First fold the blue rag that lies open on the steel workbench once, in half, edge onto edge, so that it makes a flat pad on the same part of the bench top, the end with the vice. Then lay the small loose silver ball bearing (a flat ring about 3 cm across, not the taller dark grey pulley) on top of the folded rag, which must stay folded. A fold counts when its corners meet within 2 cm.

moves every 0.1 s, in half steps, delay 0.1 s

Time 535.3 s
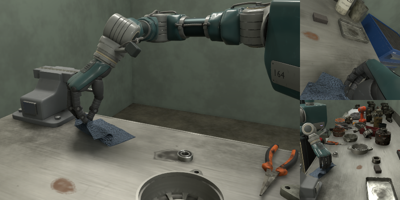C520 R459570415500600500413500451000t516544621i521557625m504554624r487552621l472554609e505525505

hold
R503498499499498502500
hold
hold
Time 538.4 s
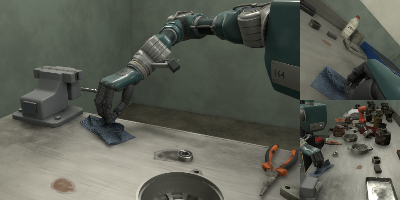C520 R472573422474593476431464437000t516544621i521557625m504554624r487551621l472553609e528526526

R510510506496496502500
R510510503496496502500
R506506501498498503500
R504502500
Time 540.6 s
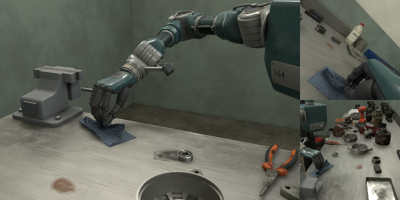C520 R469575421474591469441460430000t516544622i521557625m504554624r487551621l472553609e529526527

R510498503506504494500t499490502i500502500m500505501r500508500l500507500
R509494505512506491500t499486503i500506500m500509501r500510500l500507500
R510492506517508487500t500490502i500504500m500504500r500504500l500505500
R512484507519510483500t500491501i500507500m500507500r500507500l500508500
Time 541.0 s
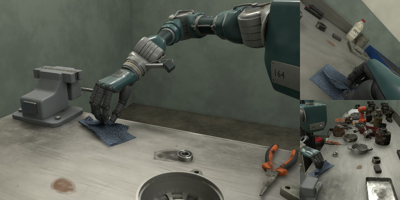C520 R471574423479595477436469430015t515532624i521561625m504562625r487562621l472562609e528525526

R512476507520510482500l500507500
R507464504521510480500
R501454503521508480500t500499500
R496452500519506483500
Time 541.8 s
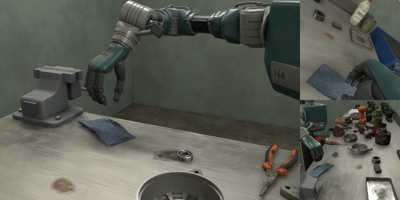C520 R471561425500600500426500433024t515527624i521566625m504567625r487567621l472569609e517521519

R501496498
hold
hold
hold
hold
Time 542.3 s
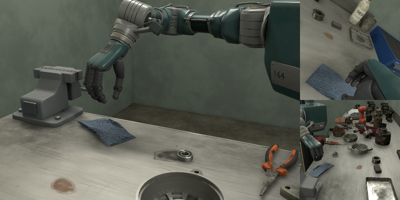C520 R471561425500600500425500433024t515527624i521566625m504567625r487567621l472569609e517521518

R504500498
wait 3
R518500485t500494500i500506500m500505500r500506500l500505500
R537500468t500489500i500511500m500511500r500511500l500511500
R557502450t500487500i500513500m500513500r500513500l500513500
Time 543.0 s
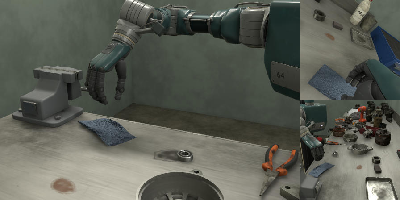C520 R474561422500600500425500433034t515522625i521572625m504571625r487572621l472574609e515521517

R573502439500502500500
R582502432500504500500
R583502430
R584504429500502500500
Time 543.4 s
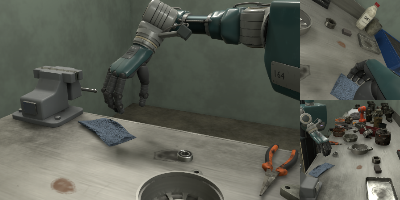C520 R488561410500600500424500435051t515514625i521580625m504580625r487581621l472583609e509522510

R583508430500502500500e446500415
R578512435
R572516440501502498500
R567520445
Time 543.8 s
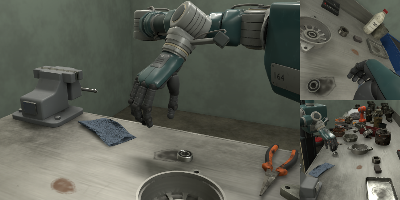C520 R503563396499600500423499436052t515514625i521580625m504581625r487581621l472583609e497522492

R565526448
R553522457
R539516469
R521508484
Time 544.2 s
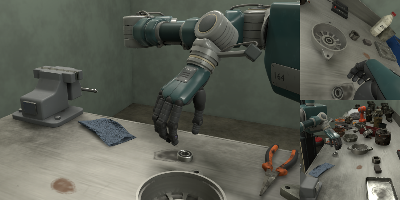C520 R516568385500600500423500436052t515514625i521580625m504581625r487581621l472583609e489525470

hold
hold
R501500498
R501502498
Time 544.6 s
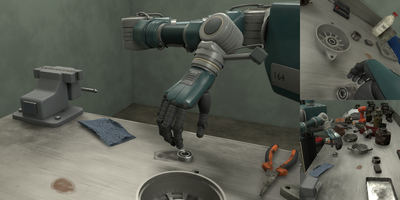C520 R516569385500600500423500436052t515514625i521580625m504581625r487581621l472583609e489525469

R501516503
R500530507
R500536507
R501536503
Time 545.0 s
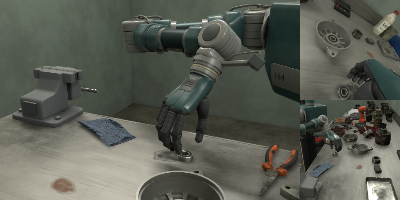C520 R516573385500600500423500436052t515514625i521580625m504581625r487581621l472583609e489528470

R501530498
R504524498
R503512499
R503504499
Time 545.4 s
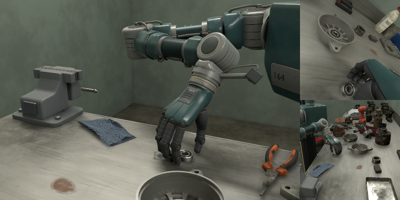C520 R516579386500600500423500436052t515514624i521580625m504581625r487581621l472583609e490532471

hold
R503502499502502501500t500504500i500497500m500498500r500497500l500498500
Rt500510500i500492500m500492500r500492500l500492500
Rt500513500i500488500m500488500r500488500l500489500
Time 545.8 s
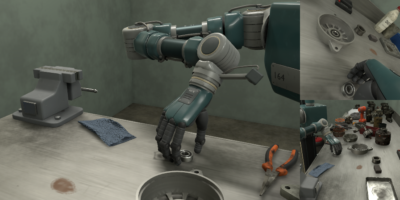C520 R516579386500600500423500437050t515514625i521579625m504579625r487579621l472582609e490532471

Rt500512500i500489500m500488500r500488500l500489500
Rt500511499i500490500m500490500r500493500l500490500
Rt501507499i500498500m500499500r500495500l500495500
Rt501513497i500496499m500499499l500497500
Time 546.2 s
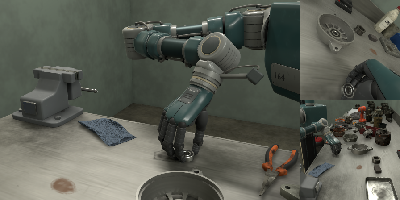C520 R516578386500600500423501437029t515523625i521566625m504567626r487566621l472568609e490532470

Rt502518495i499494498m500498498
Rm501496499
Rt501516496i499491498m501493498r500498500l500498500
hold
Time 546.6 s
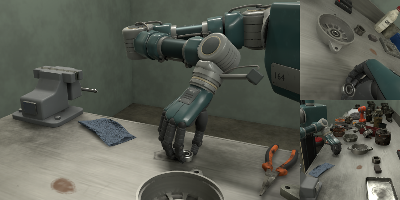C520 R516578386500600500423500437026t515526624i521567625m504569625r487563621l472565609e490532471

hold
hold
R495484504
R487466511
R477446519t500513497i500492498m500494498
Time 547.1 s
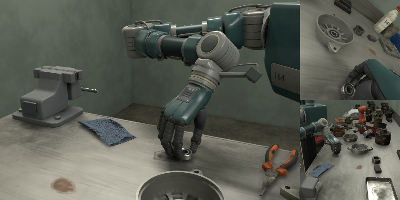C520 R515577386500600500423500437027t515526624i521567625m504568625r487563621l472565609e490531471

R466438526t500510498i500494499m500495499
R448448537
R433468547i500494498
R425486553t501512497i500493498
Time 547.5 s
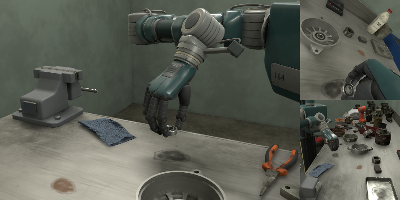C520 R504565395500600500422500437027t515525624i521567626m504568626r487563621l472565609e495523488

R421496556t501514497m500494498
R418500556t501516496i499492498e549496589
R419502555499500502500e549494575
R428504551m501493498
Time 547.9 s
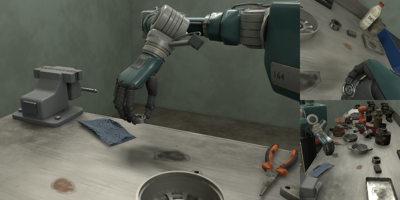C520 R486565407500600500423500437026t515526624i521566625m503568625r487563621l472565609e505522505

R437508544
R445510538
R452514534
R460514528
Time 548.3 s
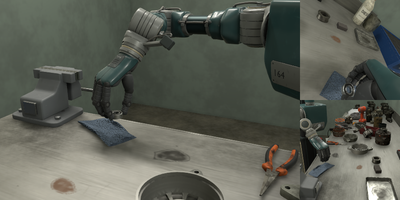C520 R475567415500600500423500437026t515526624i521566625m504568626r487563621l472565609e510523511

R469512521t500510498i500494499m500495498
R485506510
R498502503
Ri499494498
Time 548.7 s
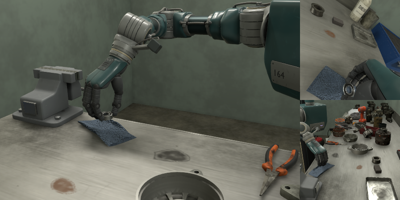C520 R470569420500600500423500437027t515525624i522566626m504568625r487563621l472565609e512523514

hold
R503500499
R503512499
R504524498
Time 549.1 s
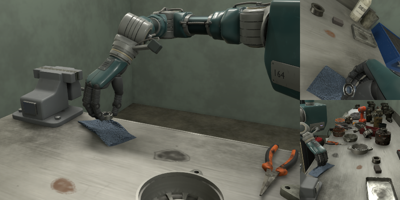C520 R470570420500600500423500437027t515525625i521566625m504568625r487563621l472565609e512524514

R502528497
R502526497
R503522499
R503518499
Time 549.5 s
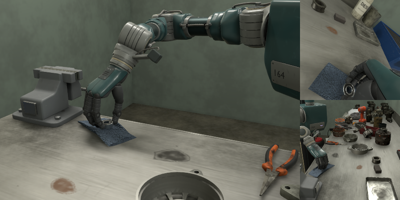C520 R470576419500600500423500437027t515525625i521566625m504568625r487563621l472565609e512525514

Rt501514497m500495499r500499500l500499500
R503502499
hold
hold
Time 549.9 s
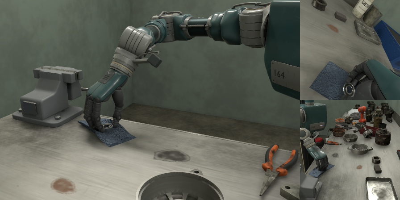C520 R470578420500600500423500437027t515526624i521567625m503568626r487562621l472564609e512526514

Rt501511497i500494499m501495499
Rt501505499i500499500m501499499r500505501l500505500
Rt500497500i500504500m501503499r500510500l500510500
Rt500494500i500506500m500504499r500511500l500510500
Rt500494500i500506500m500504500l501508500
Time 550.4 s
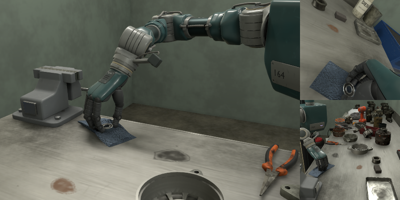C520 R470578420500600500423500437029t515525624i521569626m504570626r487566622l472568610e513526514

Ri500503500
Rt500499500m500501500
hold
R503490499
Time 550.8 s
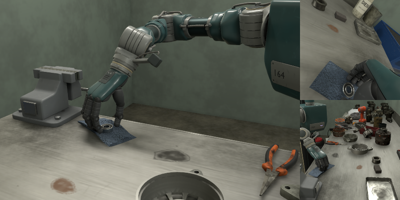C520 R470578420500600500423500437039t515520624i521574625m504574625r487573622l473576610e513526514

R503472499
R503450499t500496500i500504500m500504500r500504500l500504500
R504434498
R504420498t500495500i500504500m500504500r500505500l500504500
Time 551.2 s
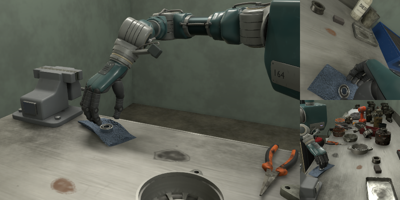C520 R470568420500600500422500437044t515518624i521576625m504576625r487576622l473579610e512523514

R504410498t500493500i500507500m500507500r500508500l500506500
R503416499l500506500
R503436499r500504500e499476497
R503462499t500498500
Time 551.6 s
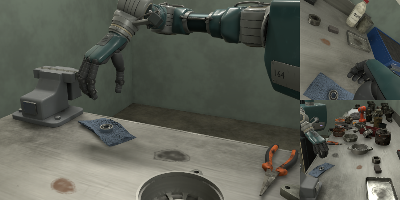C520 R470552420499600500422500437057t515511624i521583625m504583625r487584622l473586610e511518513

hold
R502496497
hold
hold
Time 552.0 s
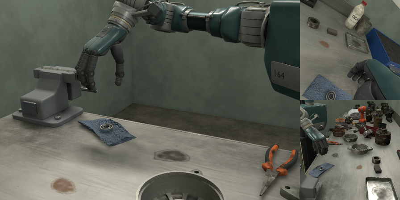C520 R470550420500600500422500437058t515510624i521583625m504583625r487584622l473586610e511517512

hold
R504500500
hold
hold
hold
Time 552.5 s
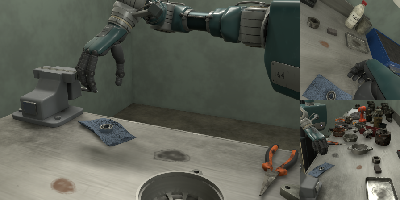C520 R470550420500600500422500437058t515510624i521583625m504583625r487584622l473586610e511517513

hold
hold
hold
hold
